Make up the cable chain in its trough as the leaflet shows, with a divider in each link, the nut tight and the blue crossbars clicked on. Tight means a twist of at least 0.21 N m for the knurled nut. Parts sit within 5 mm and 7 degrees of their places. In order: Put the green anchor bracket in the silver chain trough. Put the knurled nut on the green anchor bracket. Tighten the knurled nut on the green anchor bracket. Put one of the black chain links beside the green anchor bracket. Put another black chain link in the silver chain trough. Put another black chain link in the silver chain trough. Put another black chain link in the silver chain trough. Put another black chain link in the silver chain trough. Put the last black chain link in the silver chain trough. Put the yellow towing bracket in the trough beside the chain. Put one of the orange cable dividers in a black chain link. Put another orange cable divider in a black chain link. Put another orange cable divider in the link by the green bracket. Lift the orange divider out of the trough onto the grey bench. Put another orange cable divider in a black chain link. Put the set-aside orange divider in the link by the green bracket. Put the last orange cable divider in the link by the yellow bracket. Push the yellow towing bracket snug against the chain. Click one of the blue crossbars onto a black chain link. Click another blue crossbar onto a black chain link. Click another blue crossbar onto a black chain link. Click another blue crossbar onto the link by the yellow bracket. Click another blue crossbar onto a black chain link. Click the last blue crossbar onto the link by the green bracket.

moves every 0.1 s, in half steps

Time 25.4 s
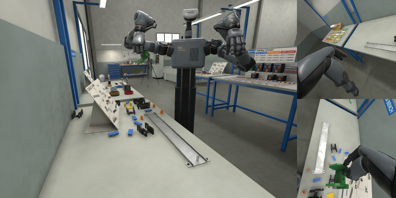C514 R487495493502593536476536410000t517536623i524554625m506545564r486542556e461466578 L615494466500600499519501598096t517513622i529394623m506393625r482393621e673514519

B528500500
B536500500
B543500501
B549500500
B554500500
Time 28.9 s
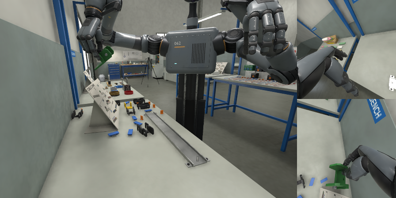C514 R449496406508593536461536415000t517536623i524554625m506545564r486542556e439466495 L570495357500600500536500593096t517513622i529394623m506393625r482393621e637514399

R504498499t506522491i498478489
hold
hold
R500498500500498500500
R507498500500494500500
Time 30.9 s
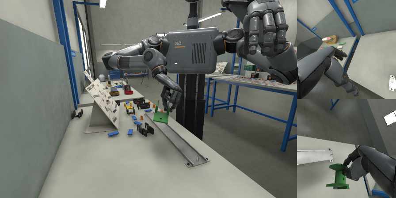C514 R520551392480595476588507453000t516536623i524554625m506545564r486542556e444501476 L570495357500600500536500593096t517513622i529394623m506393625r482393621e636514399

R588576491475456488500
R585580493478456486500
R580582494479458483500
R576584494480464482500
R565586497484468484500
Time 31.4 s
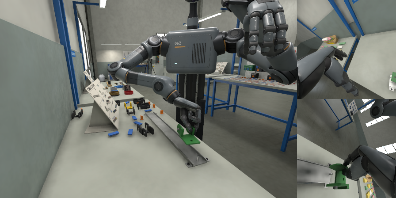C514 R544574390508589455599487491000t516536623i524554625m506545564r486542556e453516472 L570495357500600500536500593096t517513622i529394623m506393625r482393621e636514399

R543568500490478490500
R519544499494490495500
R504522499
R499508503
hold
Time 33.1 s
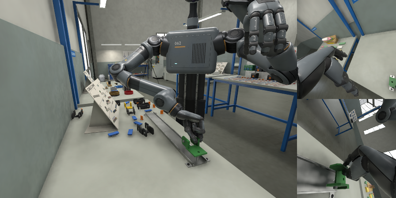C514 R547584390516587454598482499000t516536623i524554625m506545564r486542556e456517468 L570495357500600500536500593096t517513622i529394623m506393625r482393621e636514399

R498512501
R500510500
R500510500
R500510500
R500510500
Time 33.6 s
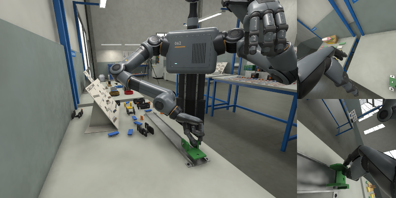C514 R547587390516588455598481498000t516536623i524554625m506545564r486542556e457518468 L570495357500600500536500593096t517513622i529394623m506393625r482393621e636514399

R500510500
R500510500
R501510502
R501508502
hold
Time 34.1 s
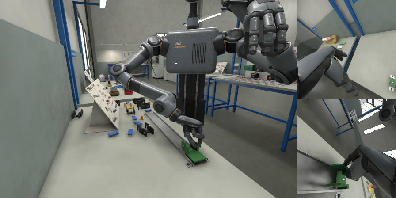C514 R547590390516588455598481498000t516536623i524554625m506545564r486542556e457519467 L570495357500600500536500593096t517513622i529394623m506393625r482393621e636514399

hold
hold
R498502501
R498508501499502498500
R498512501
R500510500
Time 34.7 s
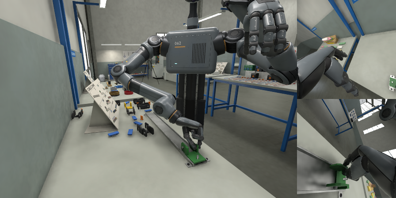C514 R547591390516587454598481498000t516536623i524554625m506545564r486542556e458520468 L570495357500600500536500593096t517513622i529394623m506393625r482393621e636514399

R500510500
R500510500
R500508500
hold
hold
hold
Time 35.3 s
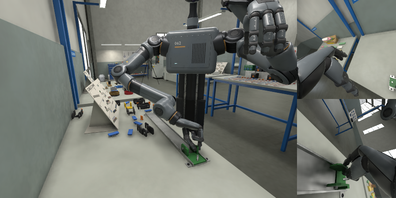C514 R547593390516587454598480498000t516536623i524554625m506545564r486542556e458520468 L570495357500600500536500593096t517513622i529394623m506393625r482393621e636514399

R500500500
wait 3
Rt507520492i499480490
R500502500t503509497i499491496
Rt500499500i500501500
Rt500499500
Rt500498500i500501500
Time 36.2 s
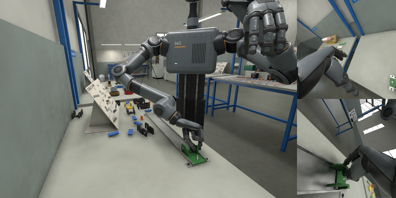C514 R547593390516587454598481498000t516534623i524556625m506545564r486542556e458520468 L570495357500600500536500593096t517513622i529394623m506393625r482393621e636514399

R502502499i500502500
Rt500497500i500503500
R500500500t501490500i501510500m500499505r500499504
Rt501491500m500500506r500498506
Rt501495500m500500506r500498507
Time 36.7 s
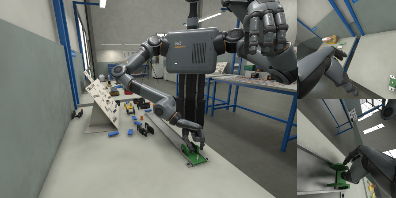C514 R547594390516587454598481498013t516525623i525566625m506544569r487541561e459521468 L570495357500600500536500593096t517513622i529394623m506393625r482393621e636514399

Rm500500506r500499506
hold
R500498500t500500501m500500503r500500502
R500476500m500500502r500500501
R500450500
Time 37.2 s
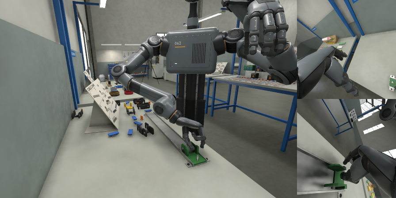C514 R547590390516587454598481498014t517525624i525567625m506544574r487540566e458520468 L570495357500600500536500593096t517513622i529394623m506393625r482393621e636514399

R500436500
R500436500
R501458502
R500482500
hold
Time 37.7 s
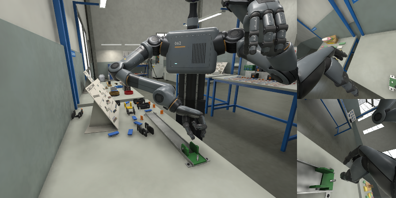C514 R547579390516587454598481498014t517525624i525567625m506544575r487540566e455516469 L570495357500600500536500593096t517513622i529394623m506393625r482393621e636514399

hold
hold
B500500498
B500500494
B500500489
R500500500 B500500483
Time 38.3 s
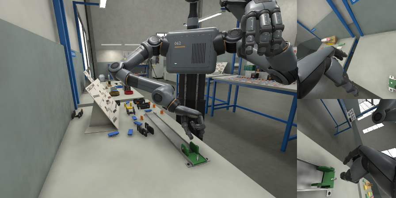C514 R545579390515587454598481496014t517525624i525567625m506544575r487540566e454516470 L567495357500600500538500592096t517513622i529394623m506393625r482393621e635514398

B500500477
R498500501 B500500472
B500500468
L498500501 B500500464
L498500501 B500500459
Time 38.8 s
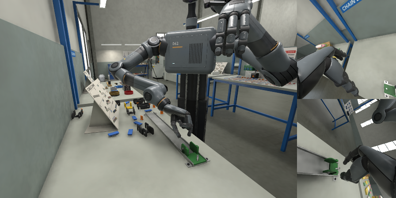C514 R532579394509587452597481484014t517525624i525567625m506544575r487540566e452516483 L550495358500600500549500587096t517513622i529394623m506393625r482393621e623514391

B500500455
R498500501 B500500450
B500500446
L498498501 B500500442
B500500439
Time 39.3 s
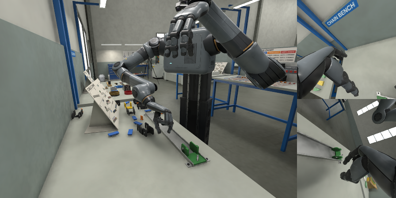C514 R511579404500587451591481464014t517525624i525567625m506544575r487540566e451516507 L522495365500600500566500575096t517513622i529394623m506393625r482393621e601514382

L498500501 B500500435
B500500432
B500500429
B500500426
B500500422
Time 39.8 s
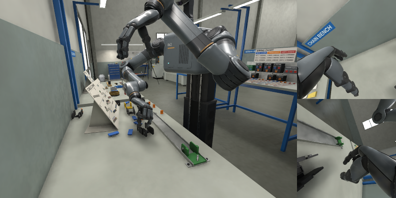C514 R488579423486587453578481441014t517525624i525567625m506544575r487540566e458516537 L488495383500600500583500555096t517513622i529394623m506393625r482393621e570514378

B500500420
R499500503 B500500419
B500500417
B500500416
B500500415
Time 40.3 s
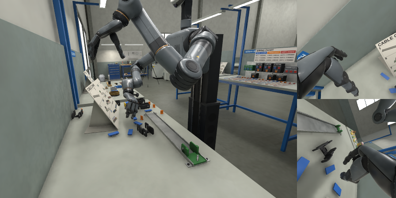C514 R469579452473587460556481420014t517525624i525567625m506544575r487540566e475516570 L456495414500600500596500526096t517513622i529394623m506393625r482393621e533514384

L501498502 B500500415
B500500415
L501500502 B500500414
B500500414
B500500415
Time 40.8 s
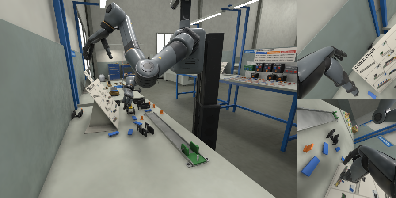C514 R459579487461587471527481406014t517525624i525567625m506544575r487540566e503516597 L435495455500600500600500494096t517513622i529394623m506393625r482393621e498514402

B500500417
B500500417
B500500419
B500500422
B500500424
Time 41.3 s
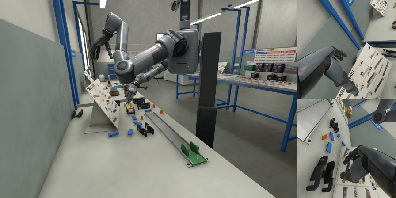C514 R461579521454587484498481402014t517525624i525567625m506544575r487540566e537516612 L428495498500600500593500464096t517513622i529394623m506393625r482393621e472514429

B500500427
B500500429
B500500432
B500500436
L501500497 B500500439
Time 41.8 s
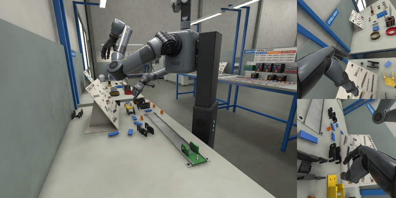C514 R470579546451587495474481405014t517525624i525567625m506544575r487540566e569516617 L432495532500600500582500443096t517513622i529394623m506393625r482393621e457514457

B500500444
R499500498 B500500448
B500500452
B500500456
B500500461
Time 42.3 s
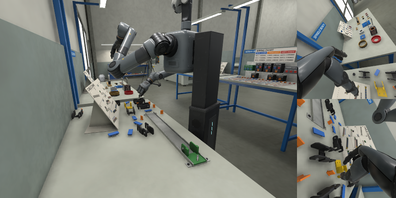C514 R482579566452587506455481413014t517525624i525567625m506544575r487540566e592516615 L443495560500600500568500427096t517513622i529394623m506393625r482393621e451514480

R499498498 B500500466
B500500470
B500500475
L499500498 B500500481
B500500486
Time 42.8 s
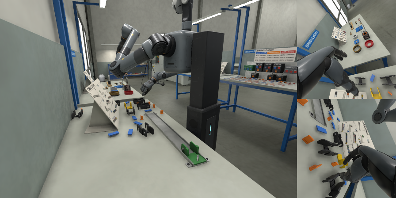C514 R489579574452587510447480418014t517525624i525567625m506544575r487540566e604516612 L449495572500600500561500420096t517513622i529394623m506393625r482393621e450514493

R499500498 L498500497 B500500491
B500500496
hold
hold
hold
Lm500513500r500505501
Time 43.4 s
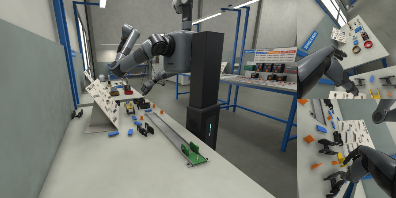C514 R490579575452587511446481418014t517525624i525567625m506544575r487540566e606516611 L450495573500600500560500420096t517513622i529394623m506393625r482393621e450514494

Lm500539491r502527499
Li500501500m500556469r505559478
Lm500545455r504558453
Lm500522462r502534450
Lr500508469
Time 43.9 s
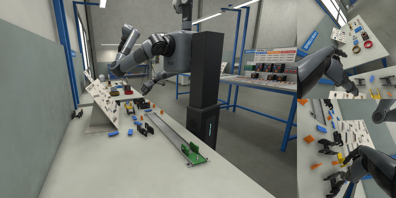C514 R490579575452587511446481418014t517525624i525567625m506544575r487540566e606516611 L450495573500600500560500420071t517513622i529395624m506455582r487460579e450514494

Lr500500490
Lr500500497
L501498502t500496501i499509501m500500499r500500498
L501496502t500490502i499515502e495490496
L500494500t500490501i499515501e492488491
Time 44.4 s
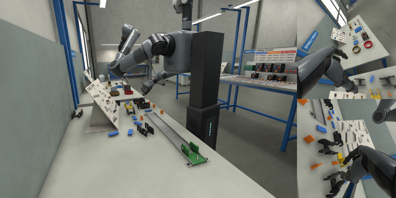C514 R490579575452587511446481418014t517525624i525567625m506544575r487540566e606516611 L450495573500600500560500420058t517506623i528407625m506456575r487460567e449513494

Lt500488500i499513500
Lt500488500i499511500
Lt500487500i500505500
Lt500493500i500504500
Lt500495500
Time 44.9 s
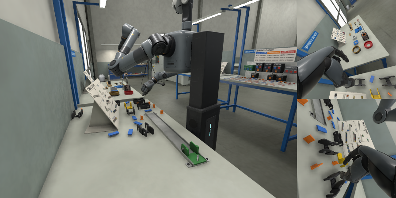C514 R490579575452587511446481418014t517525624i525567625m506544575r487540566e606516611 L450494573500600500560500420036t517490623i527419625m506456575r487460567e449512494

L495506503501496497500t500497500i500502500
L485518513500488493500t500497500
L470534523499478488500t500496500i500506499m500500499
L455552533499468484500t500501500i500501500m500501500e503506501
L443572537499458481500t499500500i500499500m500500501e503506501
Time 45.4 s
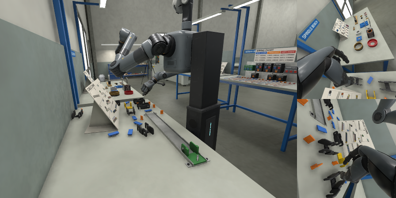C514 R490579575452587511446481418014t517525624i525567625m506544575r487540566e606516611 L442504579511599500574492433031t517487624i526423625m506456575r487460567e449513494

L430590535497450481500m500500501e507510503
L419608531495442482500t500499500e509514506
L414626522495436486500e511516505
L409638508493434493500e511518502
L407646491492434498500e511518502
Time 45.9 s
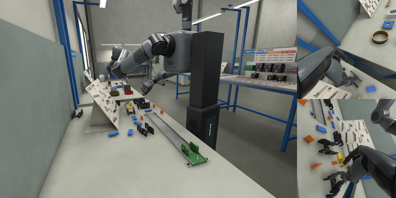C514 R490579575452587511446481418014t517525624i525567625m506544575r487540566e606516611 L420536585524597504596477485031t517487624i526421625m506456575r487460567e452517496

L409648472491434504500e513518501
L415642456489438512500e513518501
L421628445488444518500e511516502
L430612439489452520500e511516502
L441592438491460518500e510514500
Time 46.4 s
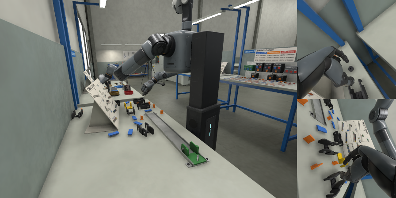C514 R490579575452587511446481418014t517525624i525567625m506544575r487540566e606516611 L397572572510599503592489538031t517487624i526421625m506456575r487460567e455521497

L454572442492468517500e507510500
L466552453494478516500e506508498
L479532469495486511500e504506499
L490516485497492507500
L498504497499498503500
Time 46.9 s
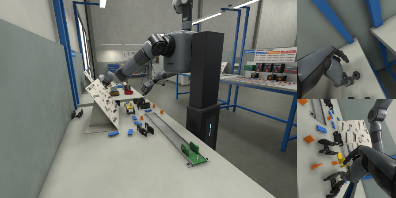C514 R490579575452587511446481418014t517525624i525567625m506544575r487540566e606516611 L390582563500600500585500552031t517487624i526421625m506456575r487460567e456523498

hold
hold
L501516502
L503530505
L503522505
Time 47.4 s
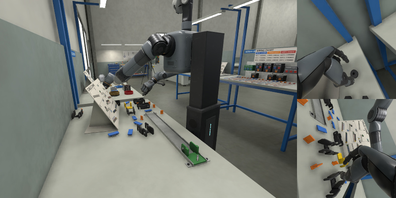C514 R490579575452587511446481418014t517525624i525567625m506544575r487540566e606516611 L390586564500600500585500552031t517487624i526421625m506456575r487460567e457524499

R501500502
L500500500
hold
L501504497t500497500i500503500
L504520495502500499500t500495500i500505500
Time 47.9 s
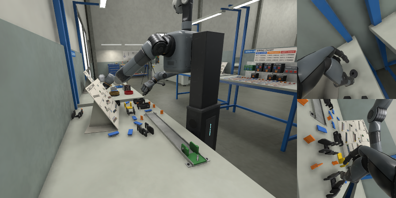C514 R490579575452587511446481418014t517525624i525567625m506544575r487540566e606516611 L390587564500600500585500552030t517486624i526422625m506456575r487460567e458524499

L509540492t500495500
L507544493t500496500i500505500
L502538496t500496500i500505500
L500526500t500496500i500505500
L500514500t500496500i500505500
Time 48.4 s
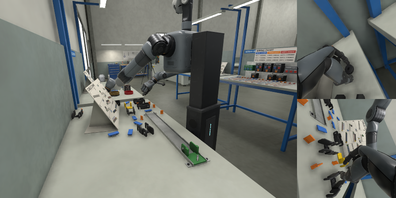C514 R490579575452587511446481418014t517525624i525567625m506544575r487540566e606516611 L391597563500600501585499552019t517479624i526430625m506456575r487460567e460526500

L500504500t500496500i500505500
Lt500496500i499505500
Lt500495500i500505500
Lt500495500i500505500
Lt500499500i500501500
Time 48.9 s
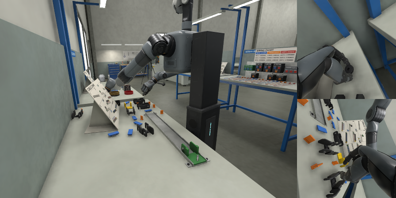C514 R490579575452587511446481418014t517525624i525567625m506544575r487540566e606516611 L392597563500600501585499552013t516476624i525435625m506456575r487460567e460526501

Lt501493498i500507498m500500498r500500499
L501502497t501487497i499512496m500500497r500500497
L502486499499502498500t502483496i499516495m500500497
L500460500499504498500t502485496i499515495m500500497r500500497
L502424506498512497500t503484496i498516494m500500497r500500497e475480471
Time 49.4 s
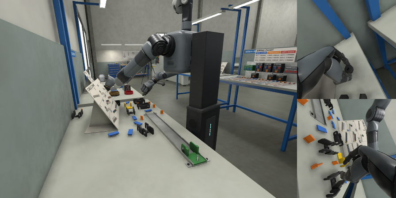C514 R490579575453587511446481418014t517525624i525567625m506544575r487540566e606516611 L392591563501600500587499550011t515474623i525436625m506456571r487460563e459526498

L510400510497526492500t504484496m500500497r500500497
L523392516495546486500m500500497r500500497
L540398516493562483500
L556414508493572478500m500500497r500499497
L570432493491576477500e478470432
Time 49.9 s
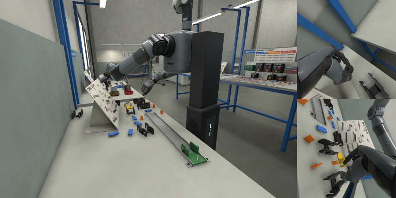C514 R490579575452587511446481418014t517525624i525567625m506544575r487540566e606516611 L403565565513599491599487500011t515474623i525437625m506456567r487459558e452519485

L582442478492576474500m500500497
L591446463493572471500m500500497r500499499
L591450448494564473500
L587452436492560474500
L582452428490552475500
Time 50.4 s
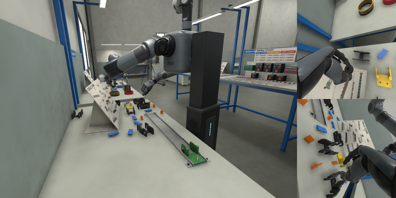C514 R490579575452587511446481418014t517525624i525567625m506544575r487540566e606516611 L427551551523593472575465445011t515474623i525437625m506456564r487458557e450512464

L577452424490544475500
L570452421490538475500
L559452424493530478500
L541464443494520485500
L522480465495512489500t506484496m500499500r500499499
